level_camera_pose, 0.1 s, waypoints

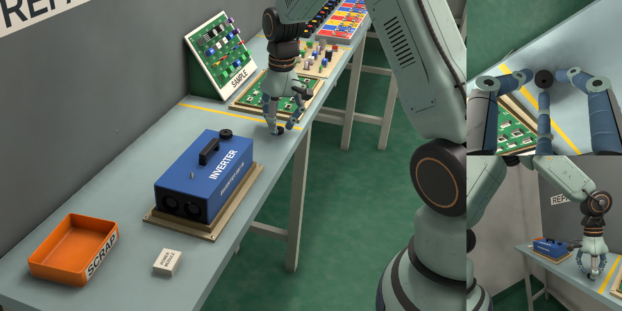R 111 589 1043, 1 100 -1, -99 1 -12, 35, tips 0 -26 147, 22 13 147, -22 12 146. Base. Camera 613, 0 54 84, 100 0 0
R528647511501600499401501488035t500500500i500500500m500500500 B500500500

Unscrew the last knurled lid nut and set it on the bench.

R527629510500600499400500498034i500499499
